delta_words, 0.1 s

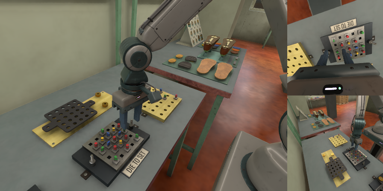R -9 358 386, 0 100 0, -69 0 -72, 46. Base. Camera 448, 5 55 83, 100 -9 0

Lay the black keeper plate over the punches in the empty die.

R left 14 up 1 away 12 cw 17 B500500500
